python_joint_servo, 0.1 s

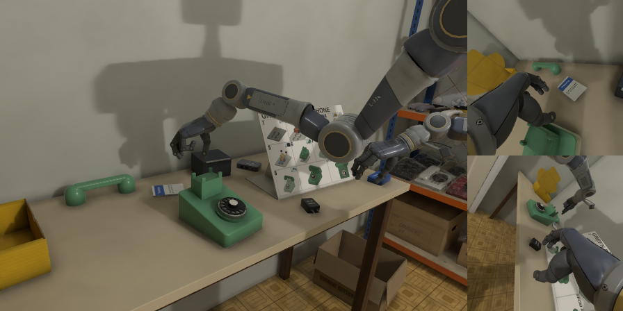R joints -52 -29 27 112 51 -40 -62, 328 -45 123, 30 20 -93, 36 88 31, 63, tips 14 7 125, 24 85 125, 6 86 126, -9 40 66, -21 39 59. L joints 4 41 14 57 -30 -59 41, 655 375 160, 14 0 -99, -63 -77 -9, 50, tips 15 -14 124, 24 -79 125, 6 -79 125, -10 -40 66, -21 -39 60. Torso joints 720. Base. Camera -129 813 489, 75 -57 -34, -59 -81 5
right.servo_j([-0.903, -0.505, 0.463, 1.956, 0.892, -0.706, -1.083])
right.gripper.move(0.063)
right.move_thumb(0.014, 0.007, 0.125)
right.move_index(0.024, 0.085, 0.125)
right.move_middle(0.006, 0.086, 0.126)
right.move_ring(-0.009, 0.040, 0.066)
right.move_little(-0.021, 0.039, 0.059)
left.servo_j([0.071, 0.708, 0.241, 0.989, -0.527, -1.036, 0.723])
left.gripper.move(0.050)
left.move_thumb(0.015, -0.014, 0.124)
left.move_index(0.024, -0.079, 0.125)
left.move_middle(0.006, -0.079, 0.125)
left.move_ring(-0.010, -0.040, 0.066)
left.move_little(-0.021, -0.039, 0.060)
torso.move(0.720)
base.move(0.000, 0.000, 0.000)

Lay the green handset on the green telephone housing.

right.servo_j([-0.904, -0.490, 0.462, 1.950, 0.874, -0.715, -1.071])
right.move_thumb(0.015, 0.007, 0.125)
right.move_index(0.024, 0.086, 0.125)
right.move_ring(-0.010, 0.040, 0.066)
right.move_little(-0.021, 0.040, 0.060)
left.servo_j([0.080, 0.720, 0.243, 0.962, -0.526, -1.023, 0.721])
base.move(0.019, 0.023, 0.000)
